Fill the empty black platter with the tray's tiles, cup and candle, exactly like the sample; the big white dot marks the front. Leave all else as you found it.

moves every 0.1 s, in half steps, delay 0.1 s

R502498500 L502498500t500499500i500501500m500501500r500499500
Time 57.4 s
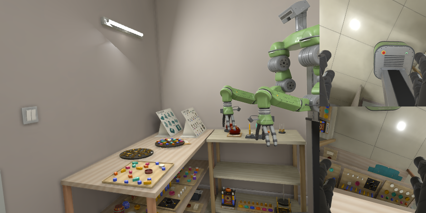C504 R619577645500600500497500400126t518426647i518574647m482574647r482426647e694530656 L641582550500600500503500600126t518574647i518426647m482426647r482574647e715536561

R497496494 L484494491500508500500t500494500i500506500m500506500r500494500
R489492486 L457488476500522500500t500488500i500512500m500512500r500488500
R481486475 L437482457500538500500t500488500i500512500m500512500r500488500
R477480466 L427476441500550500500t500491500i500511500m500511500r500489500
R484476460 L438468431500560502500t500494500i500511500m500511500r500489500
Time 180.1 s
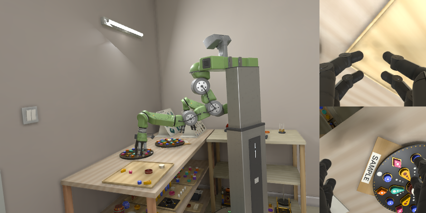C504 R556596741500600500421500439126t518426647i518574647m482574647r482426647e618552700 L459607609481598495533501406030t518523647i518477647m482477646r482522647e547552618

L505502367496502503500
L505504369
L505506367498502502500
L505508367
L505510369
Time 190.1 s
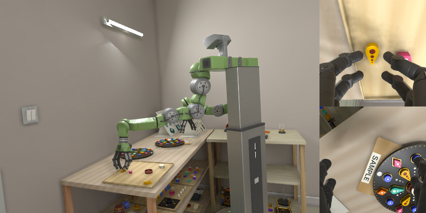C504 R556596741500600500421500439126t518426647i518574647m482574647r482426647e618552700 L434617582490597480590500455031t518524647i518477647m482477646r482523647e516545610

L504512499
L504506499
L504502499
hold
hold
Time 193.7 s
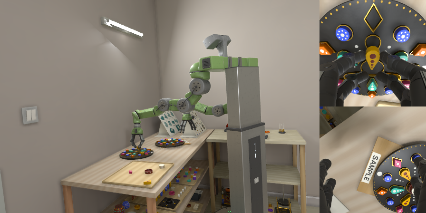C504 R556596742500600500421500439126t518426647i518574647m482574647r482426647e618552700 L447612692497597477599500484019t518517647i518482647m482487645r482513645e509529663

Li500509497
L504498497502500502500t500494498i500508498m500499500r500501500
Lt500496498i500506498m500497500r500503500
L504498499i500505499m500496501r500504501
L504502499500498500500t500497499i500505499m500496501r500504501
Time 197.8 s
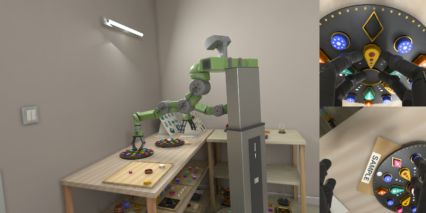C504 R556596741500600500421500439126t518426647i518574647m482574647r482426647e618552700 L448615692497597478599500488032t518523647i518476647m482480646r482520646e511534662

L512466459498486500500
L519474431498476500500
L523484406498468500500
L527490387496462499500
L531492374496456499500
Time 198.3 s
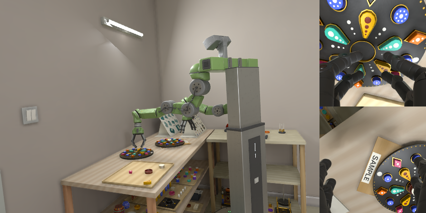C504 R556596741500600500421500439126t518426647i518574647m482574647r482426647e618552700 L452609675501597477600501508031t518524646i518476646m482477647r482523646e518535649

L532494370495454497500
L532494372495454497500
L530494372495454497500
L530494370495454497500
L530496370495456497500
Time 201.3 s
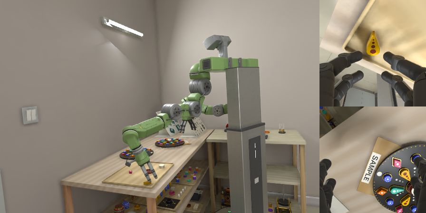C504 R556596741500600500421500439126t518426647i518574647m482574647r482426647e618552700 L482615535536593508477500597031t518524646i518476646m482477647r482523646e516535577

hold
hold
Re498498500 L502510498t500496500i500505500m500505500r500495500e497516496
L502520498
L502514498t500496500m500505500
Lt500496500i500505500m500504500r500496500
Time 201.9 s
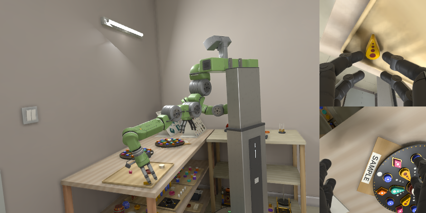C504 R556596741500600500421500439126t518426647i518574647m482574647r482426647e618551700 L482618535536593509477500597024t518520646i518480646m482481647r482519646e516538577

Li500504499m500505499r500496499
Lt500487496i500518493m500519493r500481493
Lt500478490i500531484m500531484r500469484
Lt500477489i500532483m500528484r500472484
L502486500t500480491i500528487m500517491r500483491
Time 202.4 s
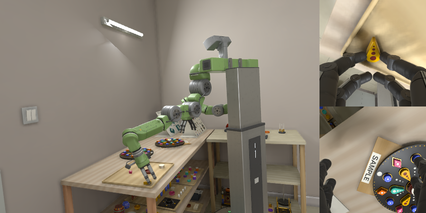C504 R556596741500600500421500439126t518426647i518574647m482574647r482426647e618552700 L482618535536593508477500597017t518517646i518484646m482495642r482505642e516538577

L501472504t500484494i500522491m500511495r500489495
L498466519500510500500t500487495i500519493m500508497r500492497
L491466538500524500500t500489496i500516494m500505498r500494498
L483474560500540500500t500491497i500514495m500503499r500497499
L473484583500554500500t500493498i500511497m500501500r500499500
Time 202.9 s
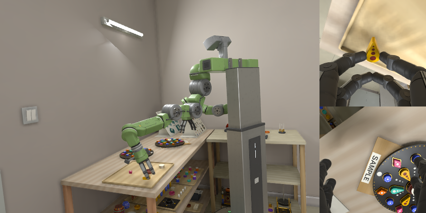C504 R556596741500600500421500439126t518426647i518574647m482574647r482426647e618552700 L479611540536593503490500599018t518517646i518483646m482494643r482506643e518537585

L464490601502564498500t500494498i500509498m500499501r500501501
L461490613502572498500t500495498i500507498m500498501r500502501
L459492616500576500500t500496498i500506498m500497501r500503501
L457494616500576500500t500497499i500505499m500496502r500504502
L457494616502574500500i500504499m500496501r500504501
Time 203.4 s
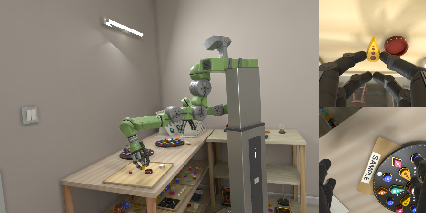C504 R556596742500600500421500439126t518426647i518574647m482574647r482426647e618551700 L468608569531593479554501584019t518518647i518483647m482492644r482509644e522543608

L456494619502574500500i500505499
L454496621502576500500
L454498621500576500500
L454498621500576500500t500495499i500507498m500502500r500498500
L454498621502576500500t500495498i500508497m500503499r500497499
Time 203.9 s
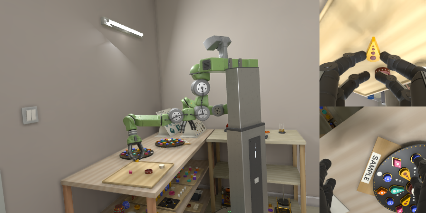C504 R556596741500600500421500439126t518426647i518574647m482574647r482426647e618551700 L454608602510592463596500527019t518518647i518482647m482488645r482512645e525547624

L454498621502576500500
L452500623502576502500i500506498m500501500r500499500
L453502625502576502500t500496499i500505499m500498501r500502501
L453502625500576502500i500505498m500499501r500501501
L453502625500576502500i500506498m500499500
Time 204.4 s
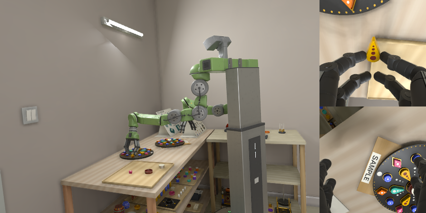C504 R556596741500600500421500439126t518426647i518574647m482574647r482426647e618552700 L438608640481592467586499449019t518518647i518482647m482490645r482511645e523550636

L455504625502576502500i500505498m500499500r500501500
L459506614502570500500t500497499i500504499m500498500r500502500
L466506596502560500500
L476506574502546502500t500498499i500503499m500498501r500502501
L483508550502532502500t500497499i500505498m500499500
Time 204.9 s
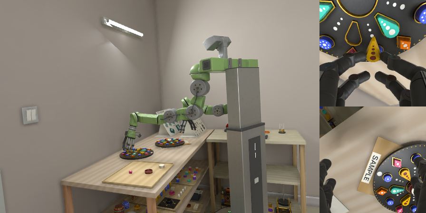C504 R556596742500600500421500439126t518426647i518574647m482574647r482426647e618552700 L428610668467593482545499411020t518518647i518482647m482488645r482512645e518549646

L492504524502516502500t500496499i500506498m500502500r500498500
Lt500495499i500507498m500503499r500497499
Lt500494498i500507498r500496498
Lt500495498i500506498r500499499
Lt500497498i500505498m500499500r500501500
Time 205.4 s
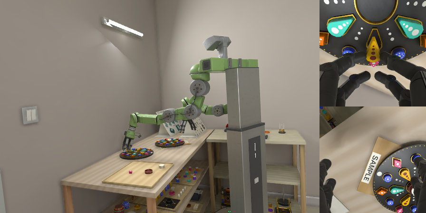C504 R556596741500600500421500439126t518426647i518574647m482574647r482426647e618552700 L426611673465593486536500407019t518517647i518482647m482490645r482510645e517549647

Lt500498499i500504499m500498501r500503501
hold
L502496498t500494498i500508497m500502499r500498499
Lt500492498i500511496m500506498r500494498
hold
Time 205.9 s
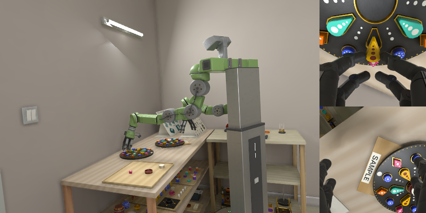C504 R556596741500600500421500439126t518426647i518574647m482574647r482426647e618552700 L426611673465593487536500407019t518517646i518483647m482490645r482510644e517549647

hold
Lt500494498i500509497m500500499r500500501
L504504499t500496498i500506498m500497501r500503501e498488502
L506512499t500497499i500505499m500496502r500504502e498490502
Re498496502 L506516499t500497499i500504499m500495502r500504501e498502502
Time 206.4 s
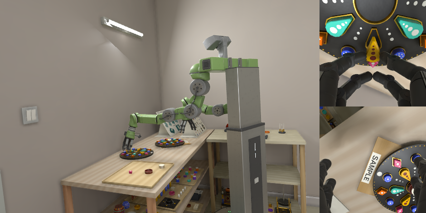C504 R556596741500600500421500439126t518426647i518574647m482574647r482426647e618551700 L426613673465593486536500407019t518518647i518483647m482491645r482509645e517547647

L504518499t500498499r500504501
L502510500i500503499
L504508499m500498500
L504504499t500496499i500506498m500502499r500498499
L502502500t500493498i500510497m500506498r500493498
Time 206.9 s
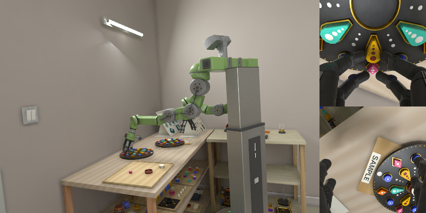C504 R556596741500600500421500439126t518426647i518574647m482574647r482426647e618551700 L426616673465593487536500407020t518518646i518482647m482487646r482513646e517549647

Lt500490497i500514495m500510496r500490496
hold
Lt500492497i500511496m500503498r500497498
L504500499t500495499i500508498m500498501r500502501
L504498501t500496499i500506499m500497502r500503502
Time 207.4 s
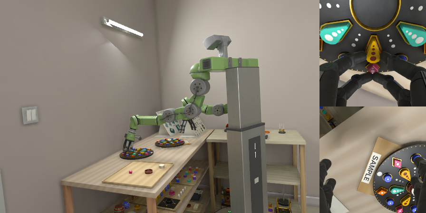C504 R556596741500600500421500439126t518426647i518574647m482574647r482426647e618551700 L426616673465593487536500407018t518517646i518483646m482493643r482507643e517549647

L504498501m500497502r500503502
L504498499i500505498m500497501r500503501
L504500499t500497499i500504499m500497501r500503501
Lm500497501r500503501
Lt500498499i500503499m500497501r500503501
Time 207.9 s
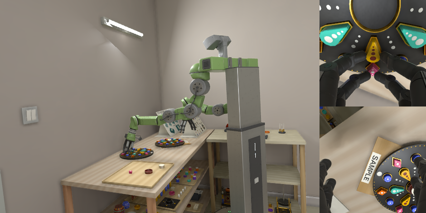C504 R556596741500600500421500439126t518426647i518574647m482574647r482426647e618551700 L426617673465593487536500407020t518518647i518482647m482488646r482512646e517549647

hold
Lr500502500
Lt500499500i500501500r500501500
Lt500499500i500500501m500501500r500499500
L504496499t500501500i500499500m500500499r500499500
Lt500502500i500498500m500499500r500501500
Lt500503500i500498499m500497500r500503500
Lt500503500i500497500m500496501r500504500
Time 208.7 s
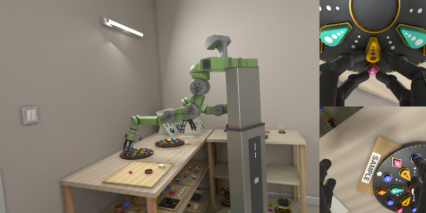C504 R556596741500600500421500439126t518426647i518574647m482574647r482426647e618551700 L427617673465593487536500407024t518520647i518480647m482486646r482514646e517549647

Li500497500m500493501r500507501
Li500498500m500493501
Lr500505500
Lm500497500r500503500
hold
hold
